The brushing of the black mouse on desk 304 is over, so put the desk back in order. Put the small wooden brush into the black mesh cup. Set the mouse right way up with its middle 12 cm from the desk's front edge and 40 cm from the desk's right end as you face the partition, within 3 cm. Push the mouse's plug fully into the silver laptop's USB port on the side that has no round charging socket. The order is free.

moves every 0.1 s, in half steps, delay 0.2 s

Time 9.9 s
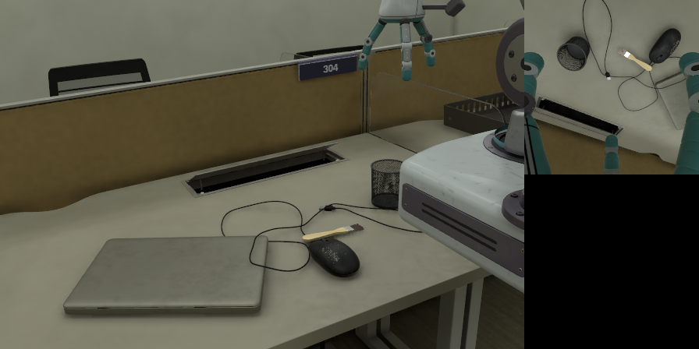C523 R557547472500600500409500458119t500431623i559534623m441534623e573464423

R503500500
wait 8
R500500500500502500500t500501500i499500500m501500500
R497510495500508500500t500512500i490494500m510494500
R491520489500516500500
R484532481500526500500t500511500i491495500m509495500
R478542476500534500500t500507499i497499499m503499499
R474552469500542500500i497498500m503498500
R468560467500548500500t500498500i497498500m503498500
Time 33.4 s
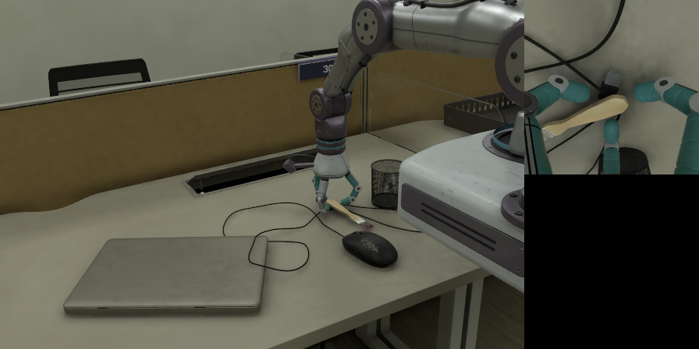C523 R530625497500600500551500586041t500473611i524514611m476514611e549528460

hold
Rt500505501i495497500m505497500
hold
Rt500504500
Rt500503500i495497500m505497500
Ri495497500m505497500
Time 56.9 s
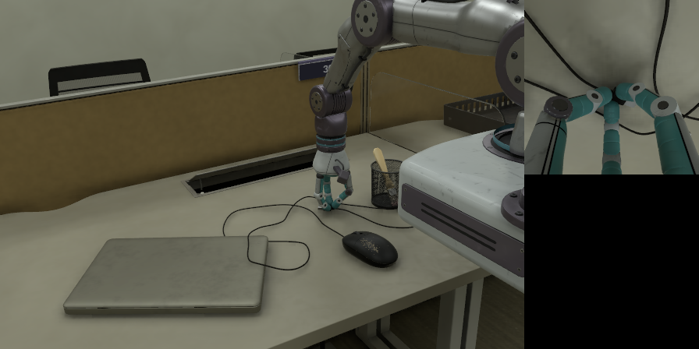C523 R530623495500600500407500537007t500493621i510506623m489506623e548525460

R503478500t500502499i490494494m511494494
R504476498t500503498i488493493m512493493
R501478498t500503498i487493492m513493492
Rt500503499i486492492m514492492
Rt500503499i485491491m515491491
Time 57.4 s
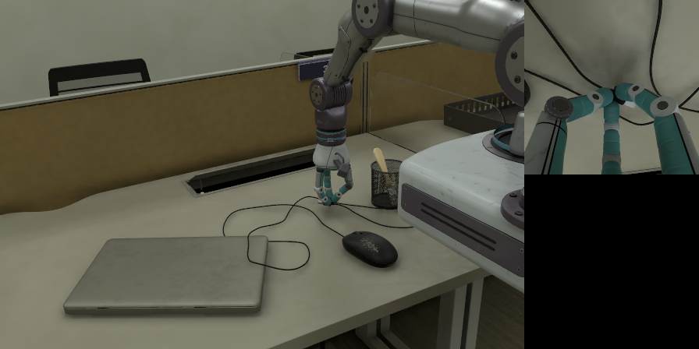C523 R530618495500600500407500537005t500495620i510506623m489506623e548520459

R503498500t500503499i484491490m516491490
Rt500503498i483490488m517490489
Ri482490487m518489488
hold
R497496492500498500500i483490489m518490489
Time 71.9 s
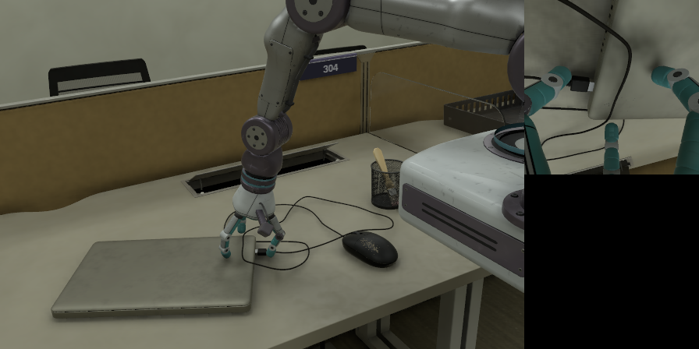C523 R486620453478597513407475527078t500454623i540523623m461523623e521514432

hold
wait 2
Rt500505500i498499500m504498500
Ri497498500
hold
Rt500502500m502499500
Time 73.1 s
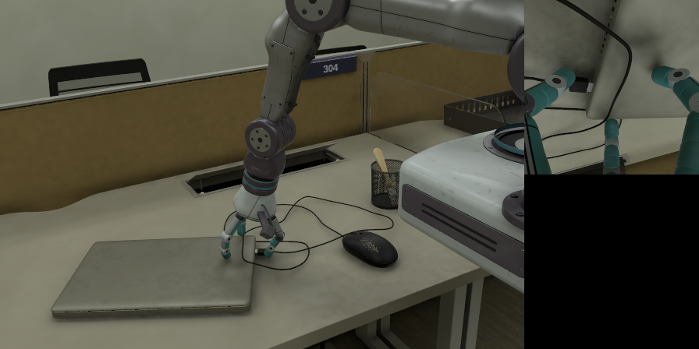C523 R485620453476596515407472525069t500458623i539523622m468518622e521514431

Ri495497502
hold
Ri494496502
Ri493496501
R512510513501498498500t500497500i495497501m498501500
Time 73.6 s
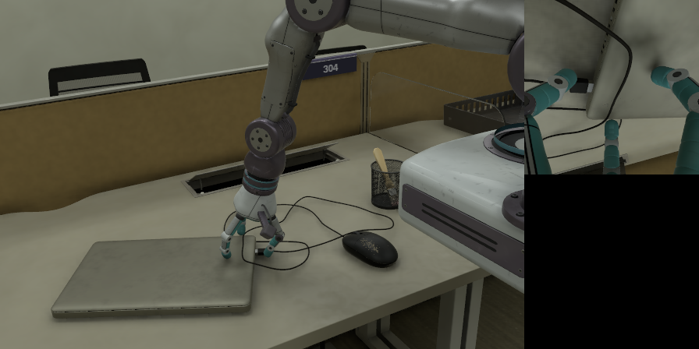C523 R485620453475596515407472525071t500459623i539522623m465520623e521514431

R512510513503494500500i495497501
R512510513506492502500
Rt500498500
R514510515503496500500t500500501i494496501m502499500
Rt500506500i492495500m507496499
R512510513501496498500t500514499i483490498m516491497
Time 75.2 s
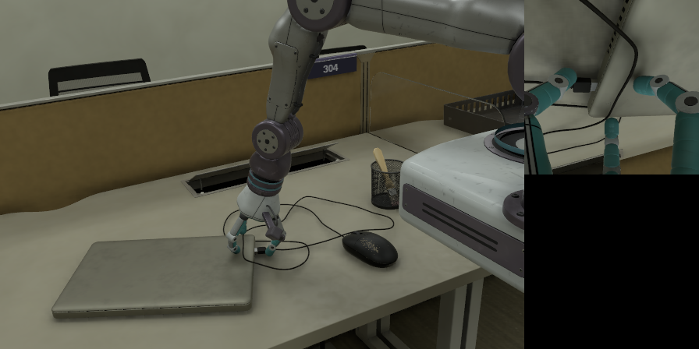C523 R486620454472594517407469519061t500456624i527516621m468519623e522514432

R506510505498502499500t500506499i517510502
R509510505498504499500t500506500i514508502
R509510508498506499500
R509510508498506499500t500504500i503502501m502499500
R508510509498504499500i493496501
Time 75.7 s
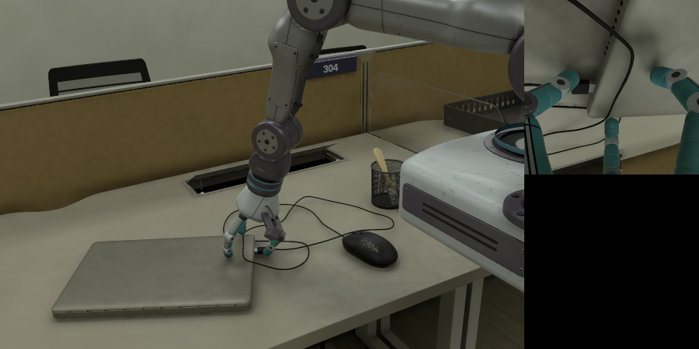C523 R486620454472594517408468522067t500462623i539523623m468519623e521514432

R509510511t500506499i492495500m508496499
Rt500513497i482489498m517490496
Rt500519495i474485494m523487492
R512510513t500496501i492496501m495503501
Ri495497501
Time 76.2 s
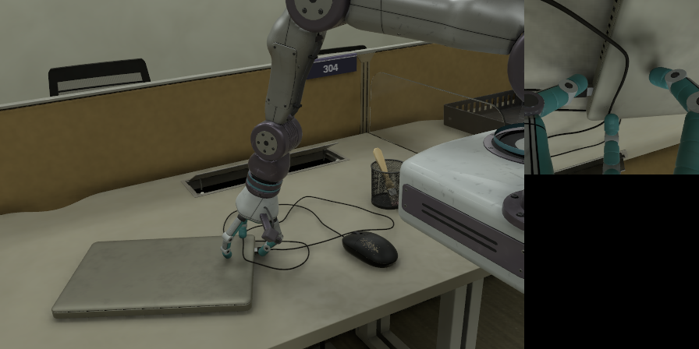C523 R485620453472594517408468524043t500475621i534520622m482511620e521514431

Ri504502503
Ri504502503
Ri504502503
Rt500502500i501501502m502499500
Rt500506499i496498501m507496499
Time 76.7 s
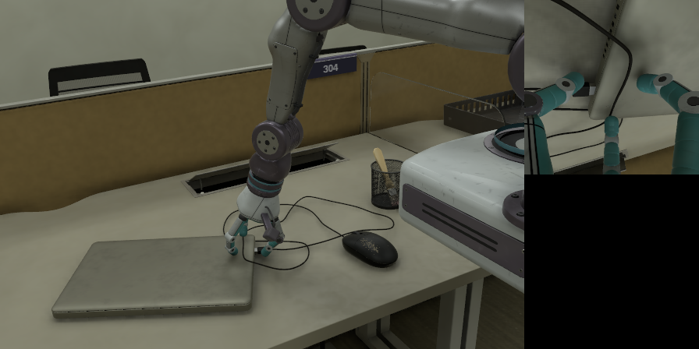C523 R486620453472594517408468525054t500465623i528516622m470517623e521514432

Rt500508499i493496500m510494498
Rt500499500i501501502m499500500
hold
Ri503502502
Rt500498500i503502503
Ri503502503
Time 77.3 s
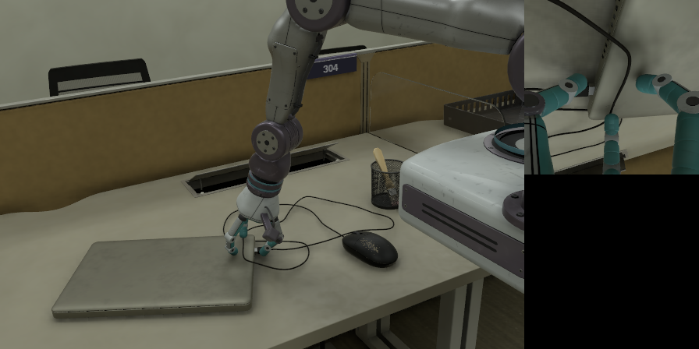C523 R486620453472594517408468524050t500467623i527516621m473516623e521514432

hold
Ri504502503
R508508509
R506506505i504502503
R506502502i505503503
R506500500i506503503
R504494498
R504486501500500500500i506503502
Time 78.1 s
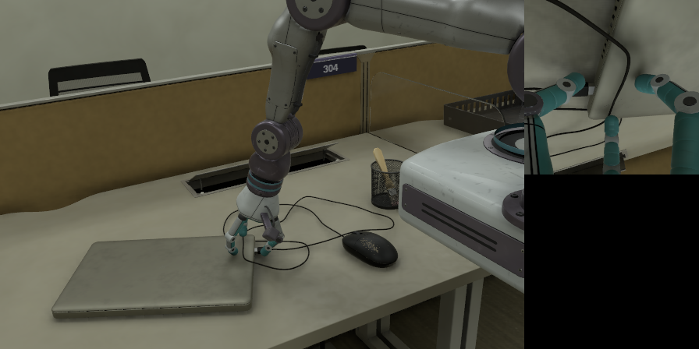C523 R486619453472595517408469524051t500466623i527515623m471517623e521513431

R505478504500500500500i503502500
R507476504i498499498
R509480502500498497500t500512500i486492498m510494500
R511488502498496493500i487493498
R513494503497494492500t500512500i488493499m510494500
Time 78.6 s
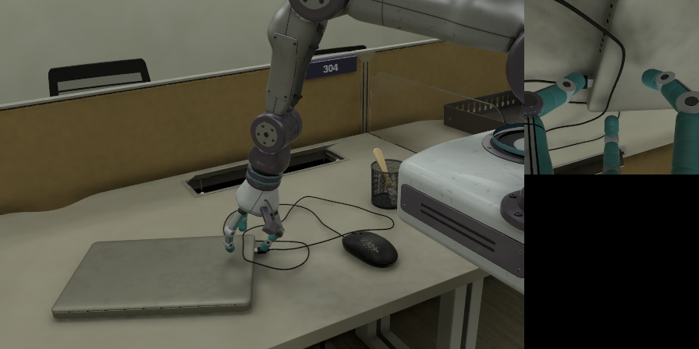C523 R486616452472595517408469524055t500466623i532518625m471517623e522510431

R513498503497494492500t500502500i496498499m502499500
R513500503497494492500t500507498i490494497m509495497
R514502502497494492500t500504500i496498500m504498500
R516504503497494492500
R516504503497492492500t500502499i497498499m503498499
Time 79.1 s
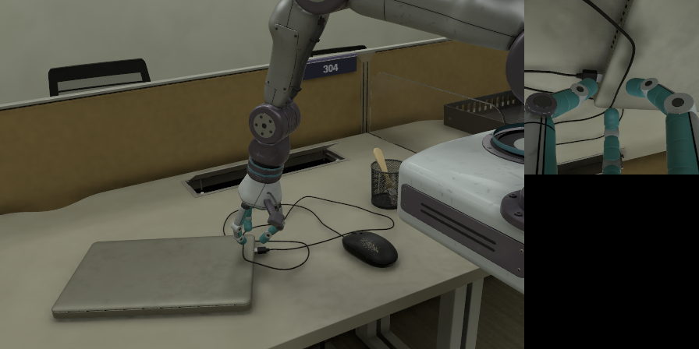C523 R489615453479597513405476520025t500480622i516509622m483510622e523508432

R515502505495494490500t500510496i488493494m512493494
R514502502495494490500t500502499i497498499m503498499
R514502502497494492500t500505499i495497498m506497498
R514502502497492492500t500495503i507504504m494504504
R516502503497494492500
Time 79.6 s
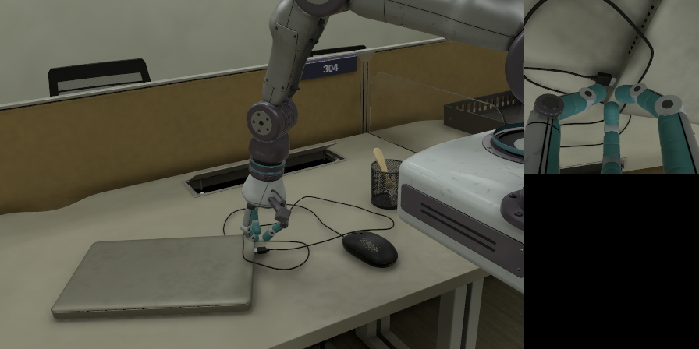C523 R492616453486599509402485516008t500488621i509505620m491505620e524509433

R516504503495494490500t500495502
R514504502495494490500
R514502502495494493500
R514502502495494493500
R514502502495494493500
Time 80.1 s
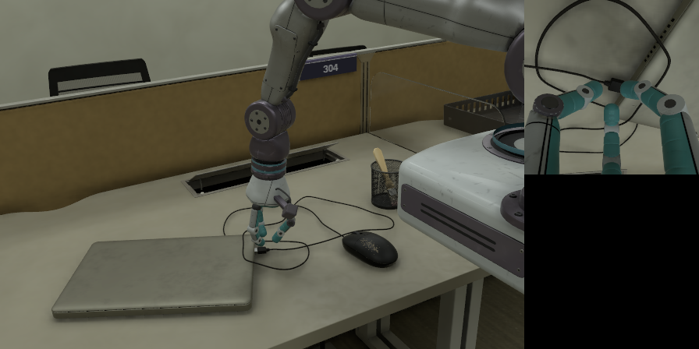C523 R495617454493600505401492511020t500483623i514508623m486508623e524510434

R514506502495494493500
R513510500495494493500
R510516501497496495500
R507518501497498497500
R504520501
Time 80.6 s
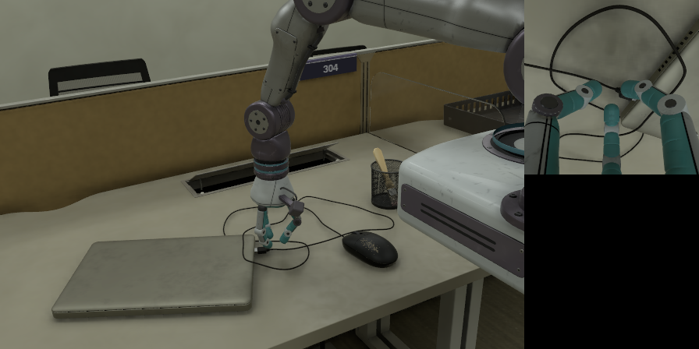C523 R498618454499600501400499506020t500483623i515509623m486508623e524513436

R503518500
R501514498
hold
hold
hold
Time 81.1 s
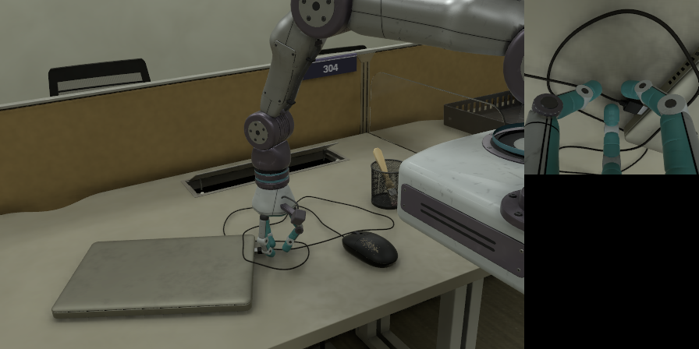C523 R499623454500600500400500505020t500483623i515509623m486508623e523517436

R502500501500498500500t500505500i495497500m505497500
R502500504500496500500
Rt500505500
Rt500504498i494497497m506497497
R498500499t500508496i490494494m510494494
R496500499m510494494
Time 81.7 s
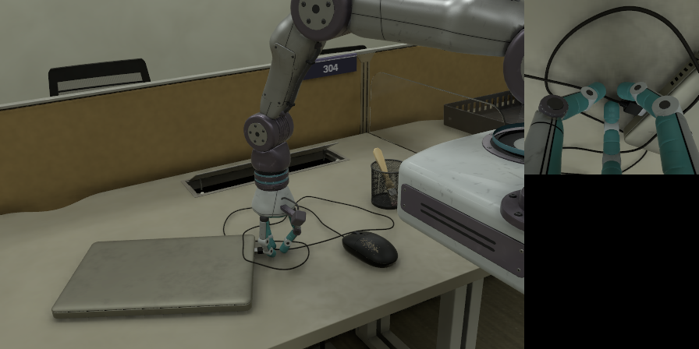C523 R499623455500600500400500503012t500487623i511506624m489506624e524517437

R494498500i494497497m507496496
R494498500t500503499m505497498
R494498500i498499499m503498498
R493498499t500502499m503499499
R493498499t500502499i499500500m501499499
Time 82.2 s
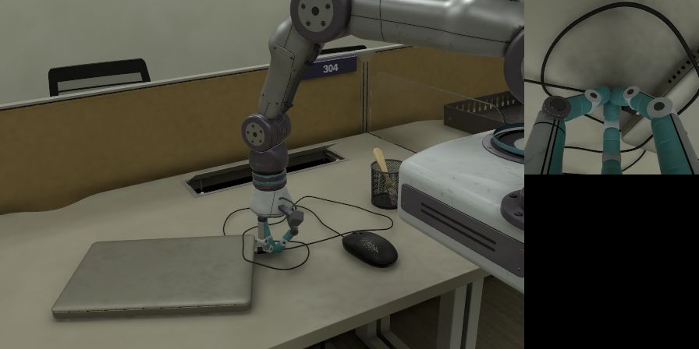C523 R498623455500600500400500503000t500491621i504503620m495503620e523518437

R490498499t500501500i501500501m501500500
Rt500500501i501501501m500500501
Ri502501501m499501501
R494500500i502501501
hold
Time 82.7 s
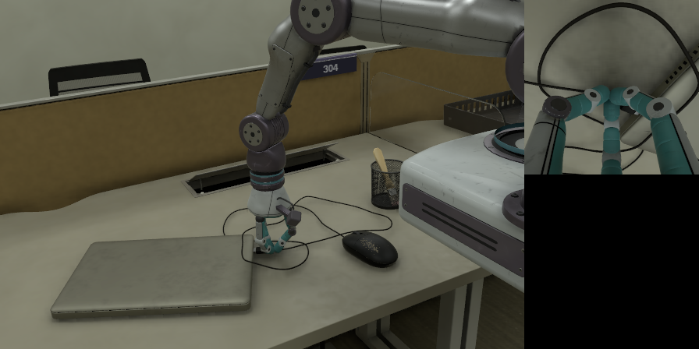C523 R497623454500600500400500504001t500490622i505503621m494503621e523519436

Ri501501501
Rt500501499m499501501
hold
R500498500i502501501
Rt500499500i504502501m496502501
R503498500t500496500i506503501m494504501
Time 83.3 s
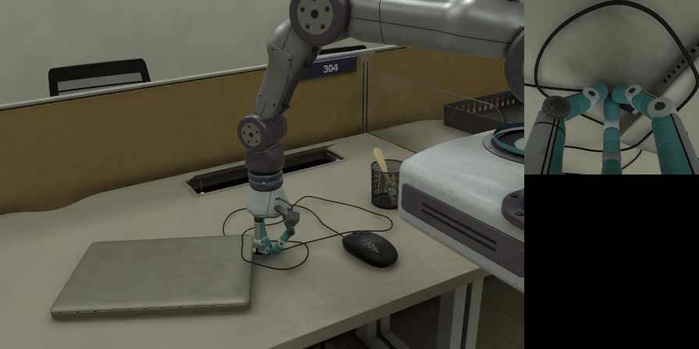C523 R496623455500600500400500503004t500489623i507504622m494504622e523519436

Rt500496500i506504501m493504501
R514500499t500496500i505503501m493504502
R537500500t500498500m494504501
R559498498500498500500m497502501
R572498499m499500500
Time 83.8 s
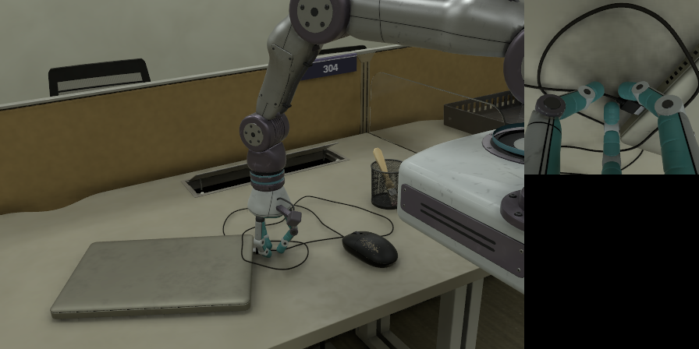C523 R498623454500600500400500503016t500485623i513507623m487507623e523518436

R559498498
R533498499m501499500
hold
hold
Rt500502499i497498499m503498499
